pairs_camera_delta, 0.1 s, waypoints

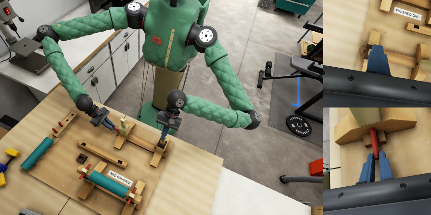R -297 118 1059, 58 67 46, -41 73 -54, 11. L 7 144 865, -28 87 40, -92 -36 14, 0. Base. Camera 1018, 10 -55 -83

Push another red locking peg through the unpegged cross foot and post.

R: position x=+9 y=+4 z=-1 rotation rx=+0.4 ry=+0.0 rz=+0.1 grip=-11 | L: position x=+0 y=+3 z=+3 rotation rx=+0.3 ry=+0.2 rz=-0.1 | base forward=+0 left=+0 turn_left=+0.0
